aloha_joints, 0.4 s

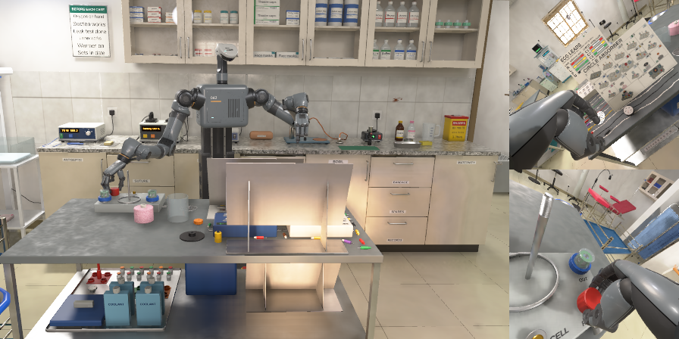R joints 0 20 26 92 -7 -74 46, 430 -622 72, 0 0 -100, 37 -93 0, 33, tips 16 22 123, 26 73 125, 6 71 124, -13 40 63. L joints 10 57 0 130 56 -83 21, 519 286 291, 1 0 -100, -95 30 -1, 12, tips 17 -27 123, 25 -66 125, 6 -44 75, -13 -40 67. Torso joints 767. Base. Camera 2488 -593 656, -92 30 -24, 31 95 2
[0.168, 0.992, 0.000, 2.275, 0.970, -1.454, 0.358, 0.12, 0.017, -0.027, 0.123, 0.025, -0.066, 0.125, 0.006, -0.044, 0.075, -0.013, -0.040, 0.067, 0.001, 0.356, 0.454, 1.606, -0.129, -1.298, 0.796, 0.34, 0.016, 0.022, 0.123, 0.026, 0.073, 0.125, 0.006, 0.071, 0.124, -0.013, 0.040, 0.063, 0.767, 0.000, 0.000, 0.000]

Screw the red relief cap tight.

[0.168, 0.993, 0.002, 2.279, 0.970, -1.456, 0.361, 0.13, 0.017, -0.027, 0.123, 0.025, -0.066, 0.125, 0.006, -0.044, 0.074, -0.013, -0.040, 0.066, 0.197, 0.306, 0.479, 1.408, -0.441, -1.535, 1.274, 0.19, 0.019, 0.034, 0.121, 0.025, 0.064, 0.123, 0.006, 0.065, 0.123, -0.013, 0.040, 0.058, 0.767, 0.000, 0.000, 0.000]
